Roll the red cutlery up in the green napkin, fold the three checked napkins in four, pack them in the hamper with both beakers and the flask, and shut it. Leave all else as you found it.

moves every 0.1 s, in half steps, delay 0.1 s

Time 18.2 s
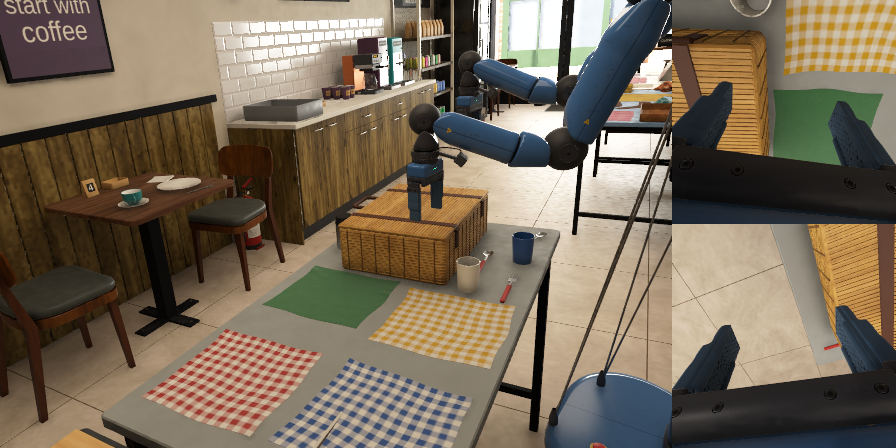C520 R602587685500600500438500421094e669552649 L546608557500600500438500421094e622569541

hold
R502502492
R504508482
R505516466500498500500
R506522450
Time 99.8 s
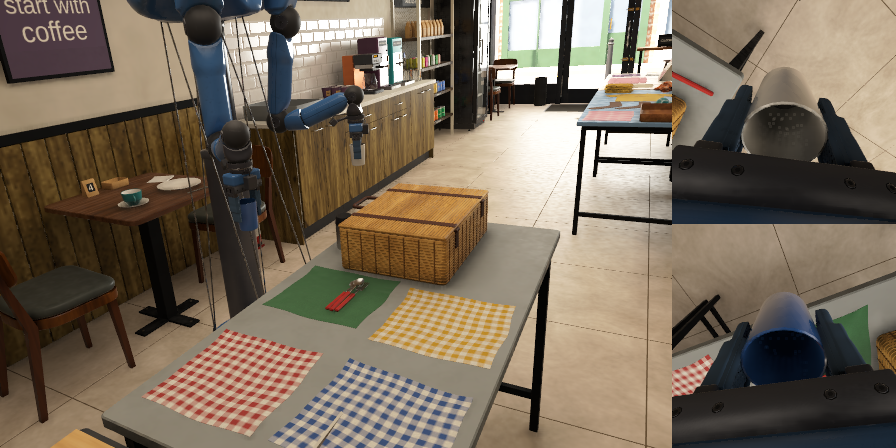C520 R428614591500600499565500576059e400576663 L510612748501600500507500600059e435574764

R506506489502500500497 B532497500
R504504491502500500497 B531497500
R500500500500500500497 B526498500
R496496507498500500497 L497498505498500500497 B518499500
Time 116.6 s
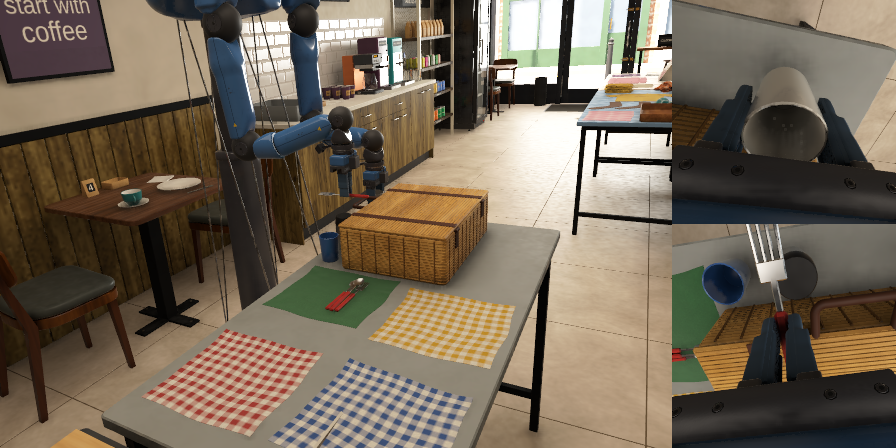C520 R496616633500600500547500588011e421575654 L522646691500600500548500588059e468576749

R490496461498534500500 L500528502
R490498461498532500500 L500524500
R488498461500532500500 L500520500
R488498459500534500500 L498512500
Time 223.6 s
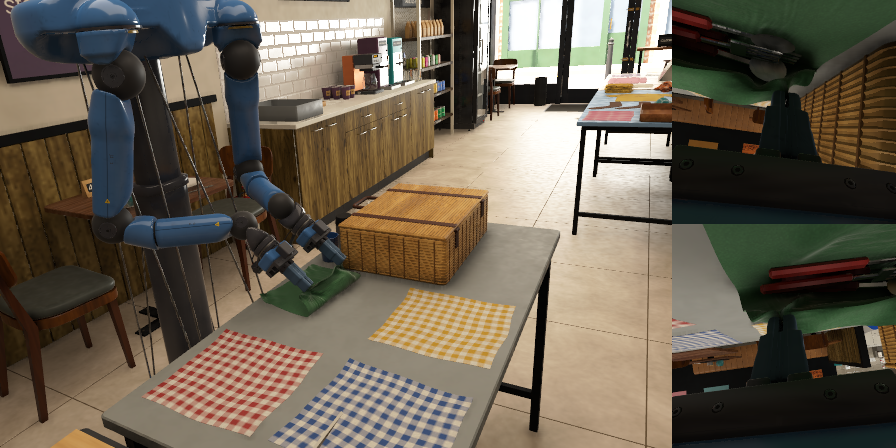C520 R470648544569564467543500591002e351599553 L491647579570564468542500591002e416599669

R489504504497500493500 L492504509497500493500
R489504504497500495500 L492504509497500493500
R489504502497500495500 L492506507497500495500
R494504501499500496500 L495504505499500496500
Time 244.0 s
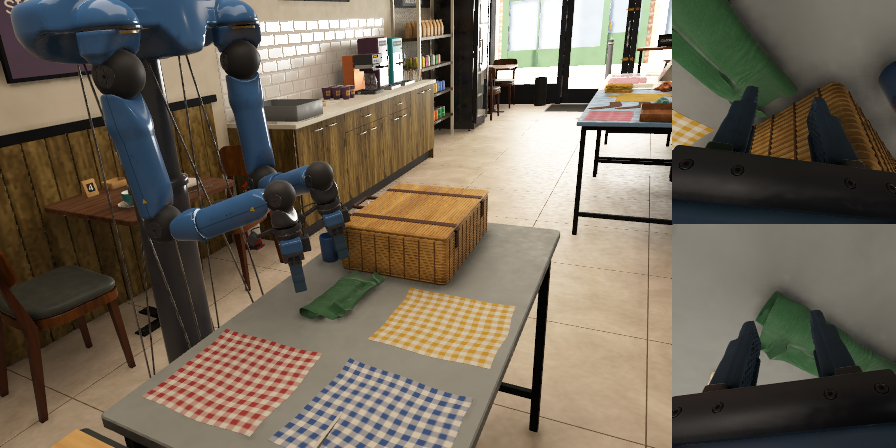C520 R466643538510599499479504598049e383601554 L492642582519598505478499597049e433601640

R507502495499468504500 L511502498500468498500
R505502495499468504503 L509502498500468500503
R505502495499468504500 L508502500500468500500
R507502495499468504503 L508500500500468498503
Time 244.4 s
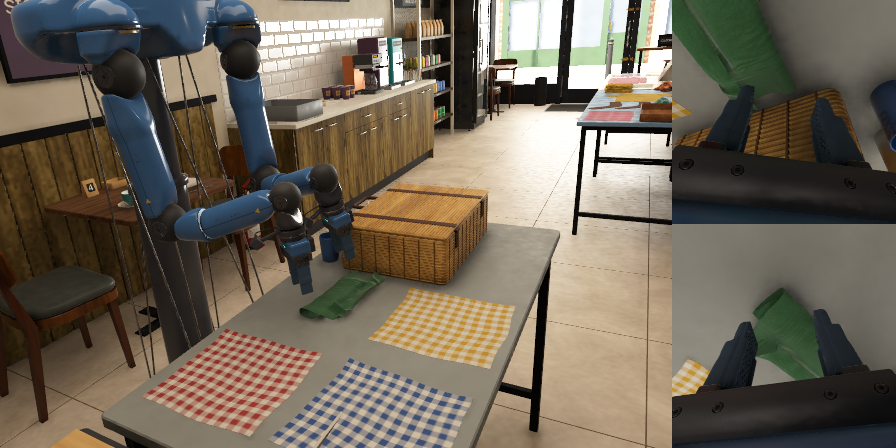C520 R467644537507600500456503590056e386601553 L494642581517598510454499589056e436600637

R507502495497470503500 L508500500500468498500
R507504495497470503504 L508502500500468500504
R507504495499468504500 L509502498500468500500
R507502495499468504503 L509502498500468500503
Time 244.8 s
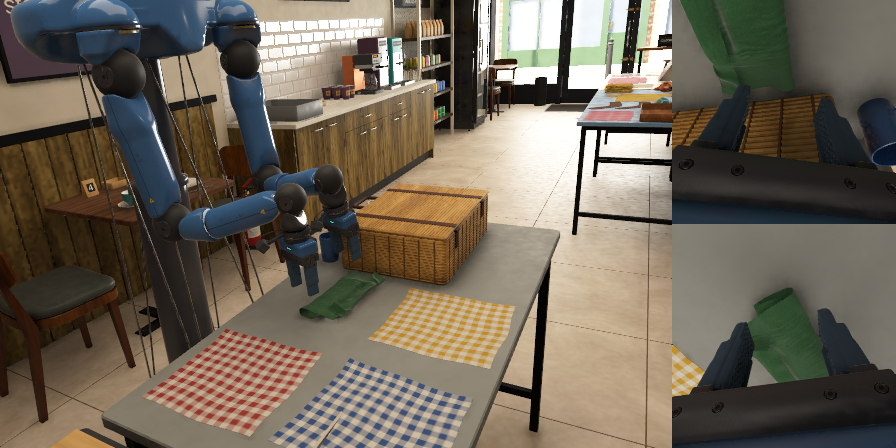C520 R469644536504600500435502576063e389600552 L496643581515598514433499574063e438600634

R507502495499468504500 L510502500500468498500
R507504495500468502503 L510504500500468498503
R505508495500470502500 L508512500500470500500
R505514497499472504500 L510522502500474500500
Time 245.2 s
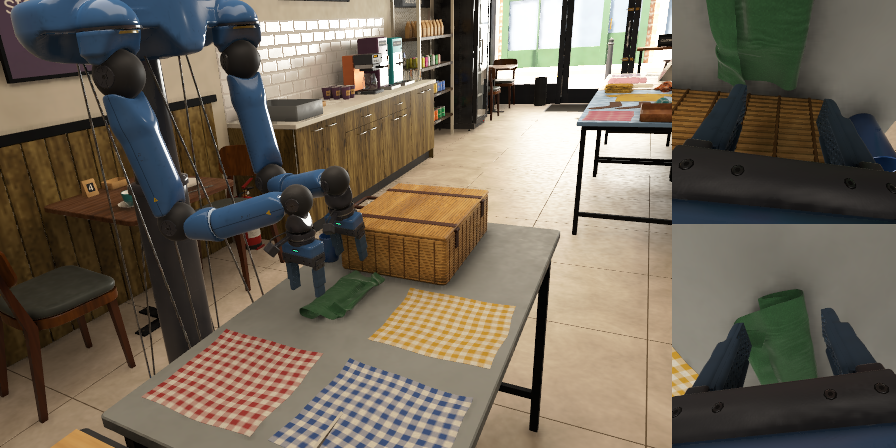C520 R470645535502600501418501558069e392600551 L498644581512598518417500556069e441599631

R504526499500480502500 L509530504500484498500
R502534500500490500500 L505534503498494500500
R500530500 L503530505498498500500
R498522502 L503522505
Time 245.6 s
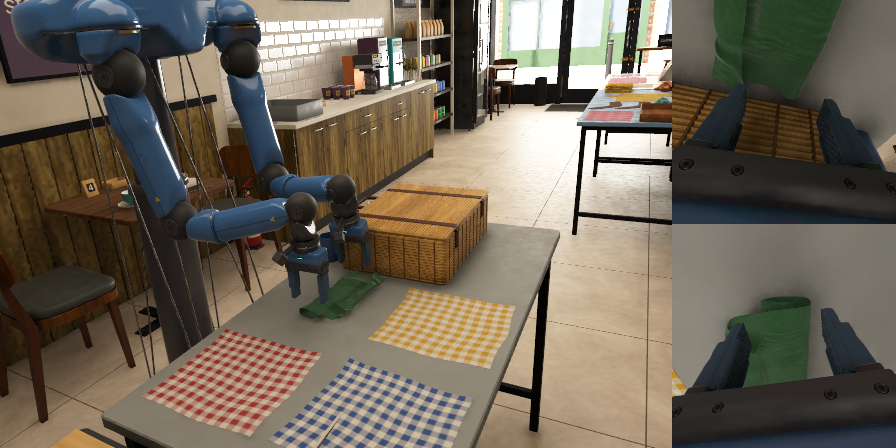C520 R471651534500600501410499544069e394600551 L500650581509598519410500544069e442598631

R498512502 L502512502
hold
R500500500
hold
R500502500 L500500500
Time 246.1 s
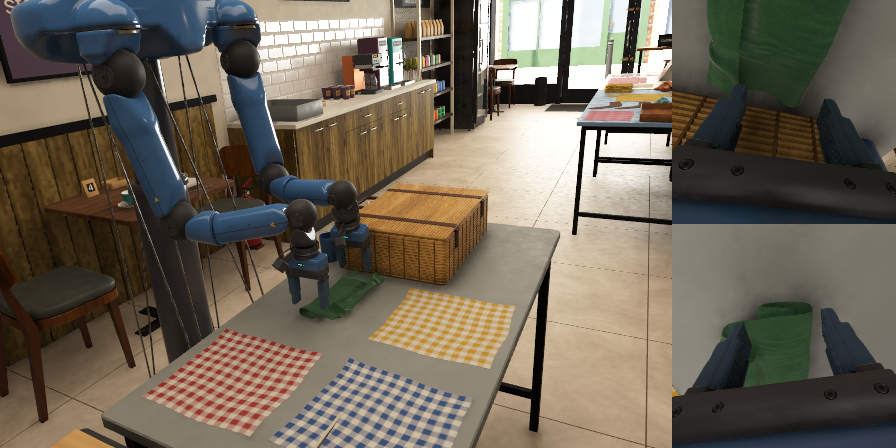C520 R471654534500600501410500545069e393600551 L500653582510598519410500544069e442598631

R500506500 L500506500
R500512502 L500512500
R498516502 L500516500
R498516502 L500516498
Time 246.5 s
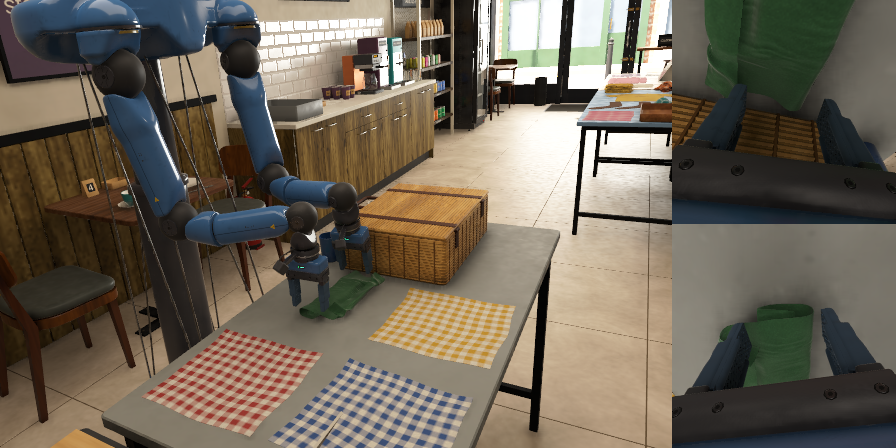C520 R471656534500600501410500545069e393600551 L500655582510598519410500544069e442598631

R498516502 L500516498
R498516502 L500518500
R498516502 L500516500
R500514502 L500514500
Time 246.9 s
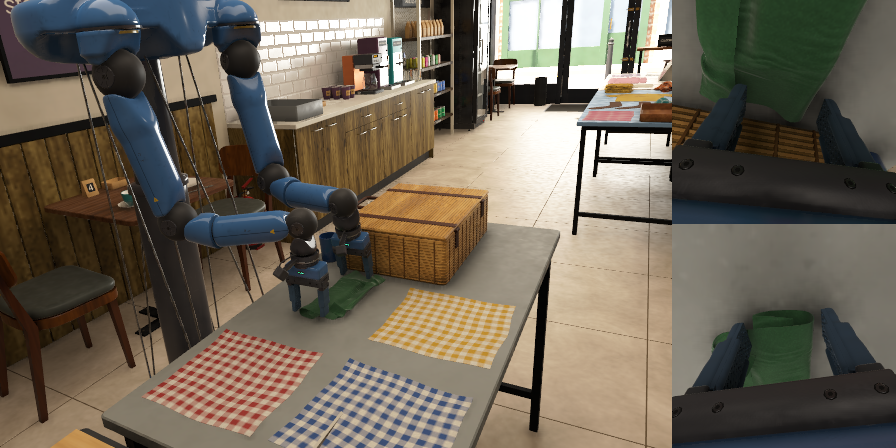C520 R470660535500600501410500545069e392600552 L501659582510598519410500544069e442598631

hold
R500500500
hold
L500500500
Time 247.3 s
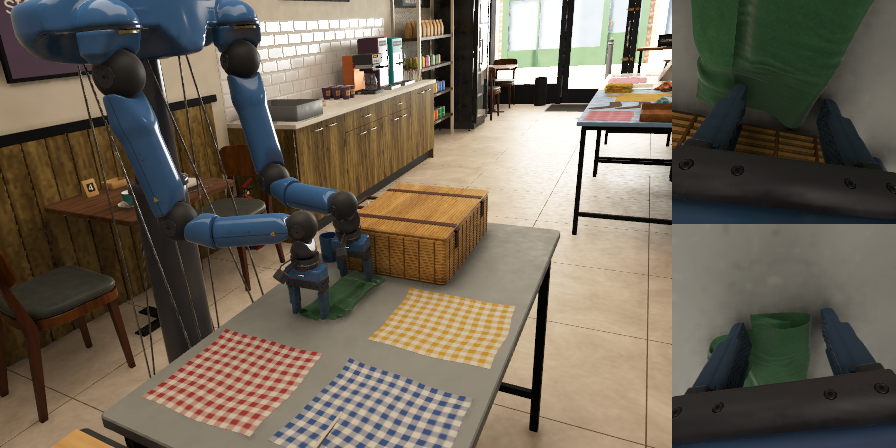C520 R470661535500600501410500545069e392600552 L501660582510598519410500544069e442598631

R500500500500500500495 L500500500500500500494
hold
hold
hold
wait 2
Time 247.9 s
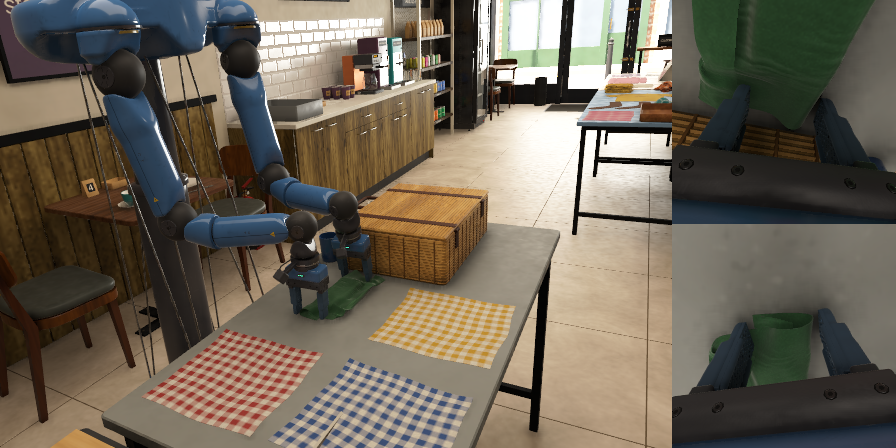C520 R470661535500600501410500545064e392600552 L501660582510598519410500544063e442598631

R500500500500500500495 L500500500500500500495
hold
R500500500500500502494 L500498500500500500494
hold
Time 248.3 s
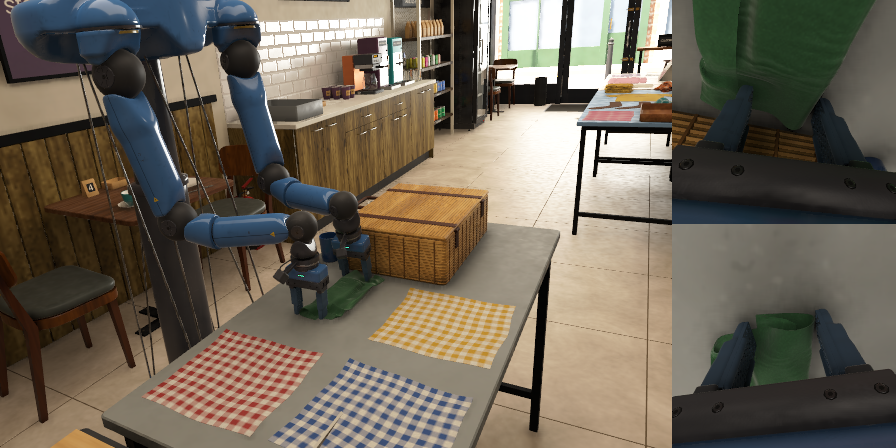C520 R470661535500600501410500545059e392600552 L501660582510598519410501544058e442598631

hold
hold
R498500502500500500494 L498500500500500500495
hold
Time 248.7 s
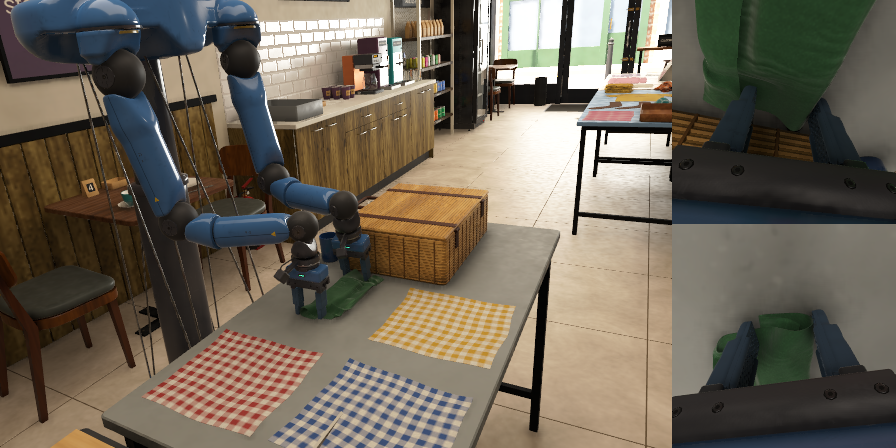C520 R471661535499600500410499545047e393600552 L501660582510598519410500544047e442598631

R500500500 L500500500
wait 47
R500500500500500500495 L500500500500500500494
hold
hold
hold
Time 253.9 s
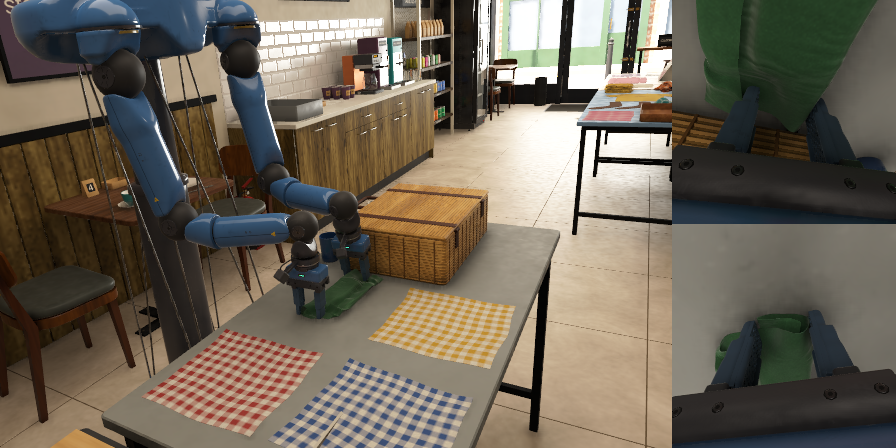C520 R470661535499600500410499545047e393600552 L501660582510598519410501544047e442598631

R498500500500500500497
hold
hold
R500500500500500500497 L500500502500500500495
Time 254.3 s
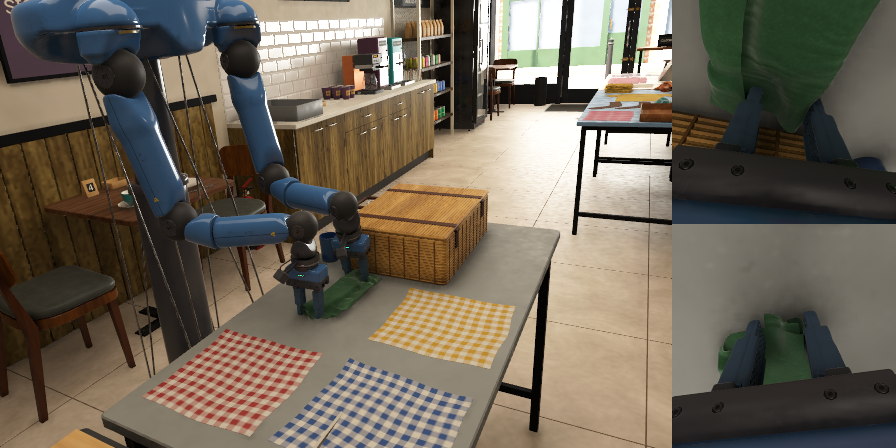C520 R470661535499600500410499545039e393600552 L501660582510598519410501544041e442598631

hold
L500500500500500500497
hold
hold
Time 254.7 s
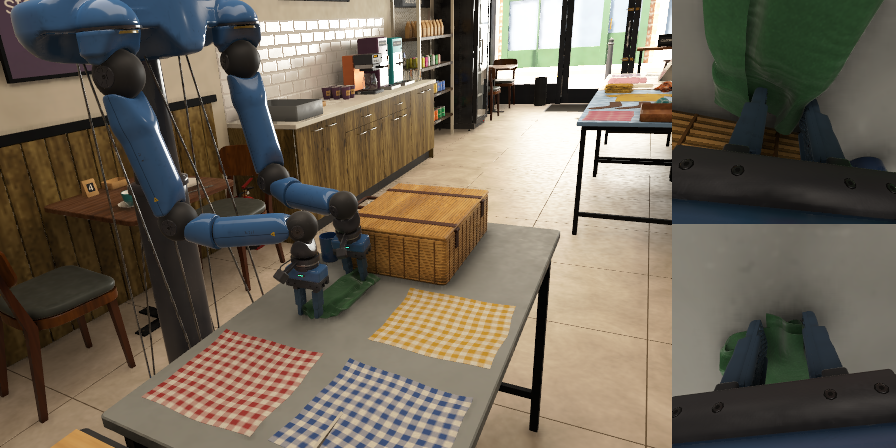C520 R470661535499600500410499545036e393600552 L501660582510598519410501544033e442598631

hold
hold
hold
L500500500500500500503
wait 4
L498498500502500500497
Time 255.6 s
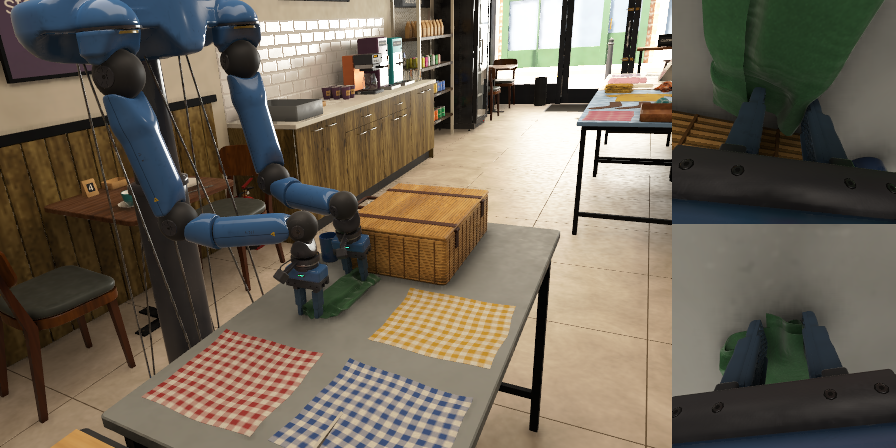C520 R470661535499600500410499545036e393600552 L501660582510598519410501544036e442598631

hold
L500500500500500500500
L500500502500500500509
L500500502
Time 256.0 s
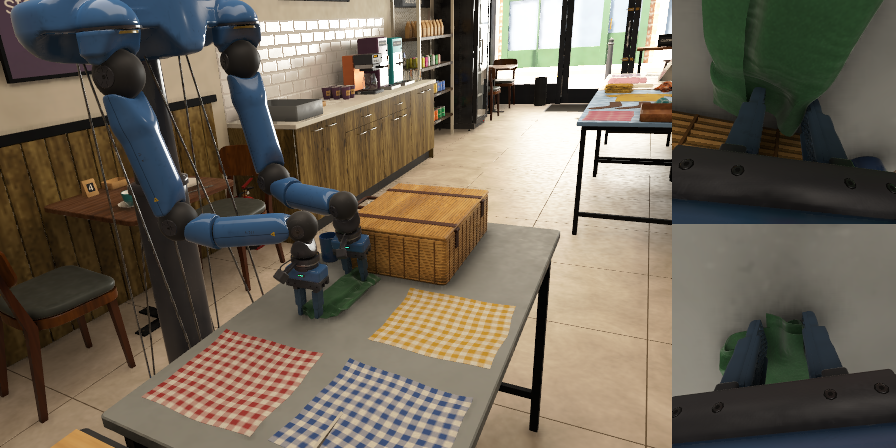C520 R470661535499600500410499545036e393600552 L501660582510598519410500544034e443598630

hold
hold
hold
hold
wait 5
